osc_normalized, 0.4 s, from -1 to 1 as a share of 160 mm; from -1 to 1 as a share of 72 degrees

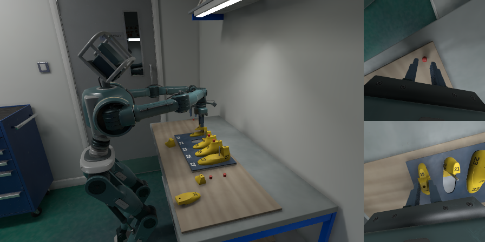R 563 -6 97, 0 0 -100, -9 -100 0, 22. L 631 303 55, 0 0 -100, 70 -71 0, 31. Base. Camera 69 -1115 579, 29 89 -35, 95 -32 -4

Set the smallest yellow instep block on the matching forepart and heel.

[-0.004, 0.007, -0.129, 0.000, 0.000, 0.000, 0.80, 0.000, 0.000, 0.000, 0.000, 0.000, 0.000, 0.44, 0.000, 0.000, 0.000]
